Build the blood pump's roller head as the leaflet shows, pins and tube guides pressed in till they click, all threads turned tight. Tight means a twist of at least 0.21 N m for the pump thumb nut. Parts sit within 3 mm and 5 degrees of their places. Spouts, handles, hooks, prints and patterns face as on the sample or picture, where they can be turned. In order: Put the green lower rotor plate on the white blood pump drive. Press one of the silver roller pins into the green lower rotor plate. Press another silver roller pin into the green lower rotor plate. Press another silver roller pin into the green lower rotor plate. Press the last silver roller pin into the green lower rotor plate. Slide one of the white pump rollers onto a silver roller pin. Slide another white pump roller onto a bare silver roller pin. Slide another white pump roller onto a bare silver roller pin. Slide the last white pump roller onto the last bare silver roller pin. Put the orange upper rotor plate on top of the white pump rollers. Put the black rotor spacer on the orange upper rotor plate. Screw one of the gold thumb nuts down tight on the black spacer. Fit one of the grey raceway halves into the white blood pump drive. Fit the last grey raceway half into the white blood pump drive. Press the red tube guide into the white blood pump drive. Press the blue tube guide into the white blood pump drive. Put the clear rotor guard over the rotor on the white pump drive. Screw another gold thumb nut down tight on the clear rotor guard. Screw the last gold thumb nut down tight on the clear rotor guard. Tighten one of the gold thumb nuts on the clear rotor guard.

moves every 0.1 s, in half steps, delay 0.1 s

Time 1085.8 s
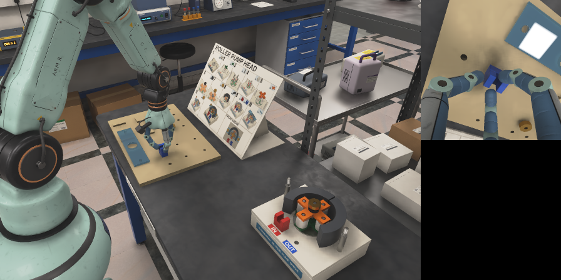C536 R457661467499600500453500588022t500482647i517510646m484509646e434525426

R499504499t500505500i496497500m504498500
Rt500505500i496497500m504498500
Rt500505500i499500500m501500500
Rt500505498i493496497m507496497
Rt500514492i480489488m519489488
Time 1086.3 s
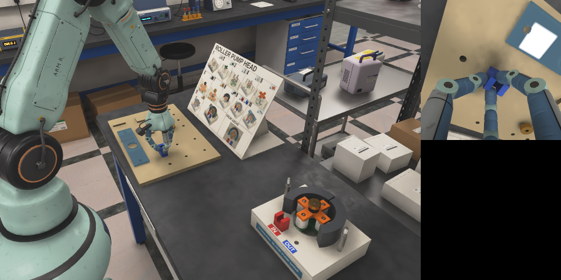C536 R456661466499600500453500588015t500487647i515509647m486509647e434526426

Rt500523485i470483477m530482477
Rt500525483i468482474m531481474
R501496499i471482475m529482475
R504478496i473481478m528481477
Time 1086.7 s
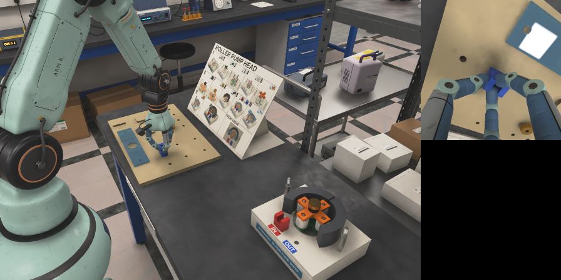C536 R457661466499600500453500588009t500489646i510508645m489508645e434525426

R511458488
R531454466i474480478
R553458443
R565468430
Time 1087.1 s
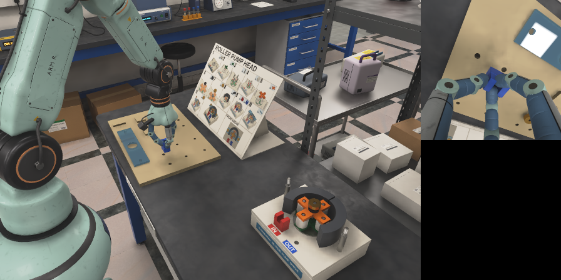C536 R463652459499600500453499588009t500488646i510508645m489508645e433520417

R571474424499498499500
R571478424
R571482424
R572484422i475479478m527480477
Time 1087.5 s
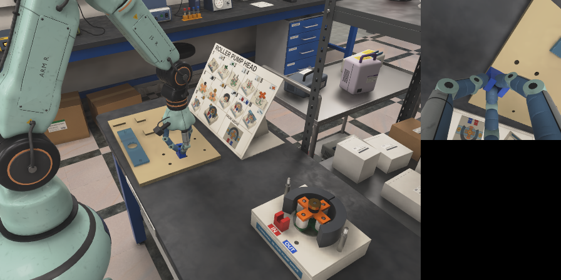C536 R478647442500600500452499588009t500488646i510508645m489508645e436517408

R573484421
R572484422
R571486424499498499500
R572486422
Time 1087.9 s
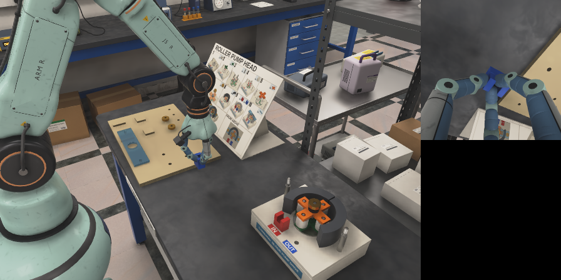C536 R494643425500600501452499588009t500488646i510508645m489507645e441517400

R571486424
R572484425i476479478m526480477
R574484424
R569486425
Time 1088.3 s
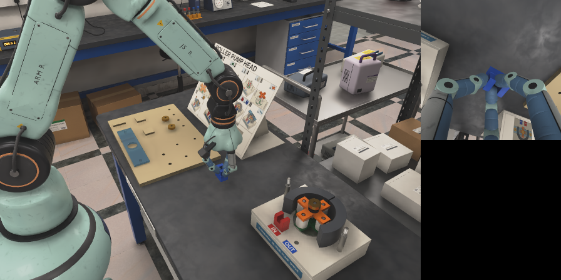C536 R510640408500600500451499587009t500488646i510508645m489507645e448519394

R572484422
R572484422
R571484424499498499500t500525483i477478479
R572484422
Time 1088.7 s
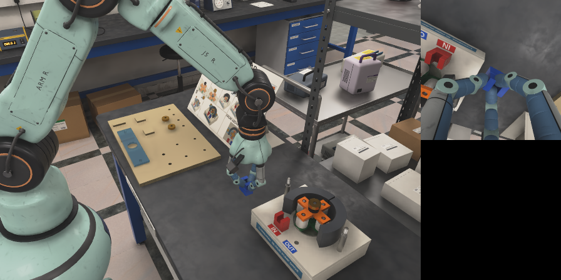C536 R526636391500600500451500587009t500488646i510507645m489507645e456523388

R571486424
R572490422500500500500
R571500424
R563522433m525481478
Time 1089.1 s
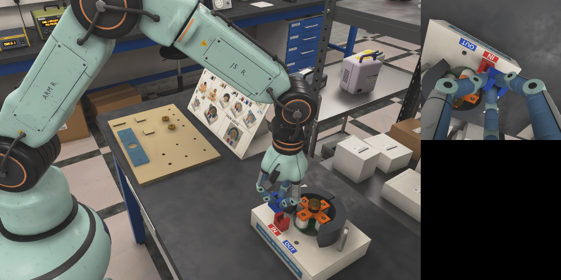C536 R541634374499600501450499587009t500488646i510507645m489507645e466530380

R554544441
R534556463
R515554484i478478479
R503530497
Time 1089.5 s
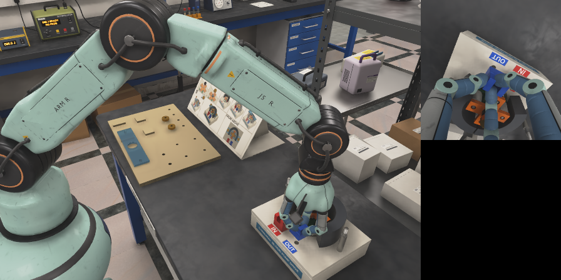C536 R550645365499600500450499587009t500488646i510507645m489507645e475540376

R499510501
hold
hold
R501504501501498499500t500530478i476476476m527479475
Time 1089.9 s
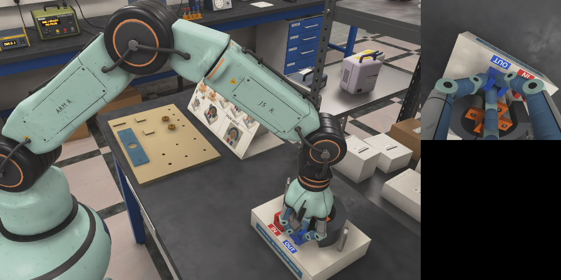C536 R549646365500600500450500587009t500488646i510507645m489507645e475540376

R500508503503496497500t500532476i473475474m529478472
R499512501i473475473
R500512500t500530478m530477471
R500514500
